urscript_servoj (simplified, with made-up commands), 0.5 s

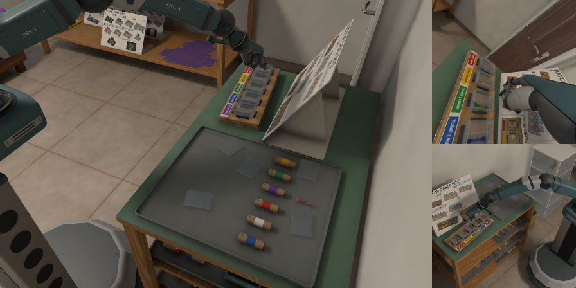R joints 42 61 57 22 -19, 638 -510 110, -6 -21 -98, 89 -45 4, 0, tips 32 78 94, 29 110 122, 5 40 64. Torso joints 627. Base. Camera -308 -801 694, 67 31 -68, 42 -91 0
servoj([0.7274, 1.0627, 0.9896, 0.3761, -0.3337])
rq_move(255)
set_thumb([0.032, 0.078, 0.094])
set_index([0.029, 0.110, 0.122])
set_middle([0.005, 0.040, 0.064])
set_torso([0.627])
set_base([0.000, 0.000, 0.0000])

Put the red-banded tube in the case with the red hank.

servoj([0.7796, 1.0806, 0.9785, 0.5463, -0.0201])
set_thumb([0.033, 0.078, 0.094])
set_base([0.000, 0.000, 0.0001])
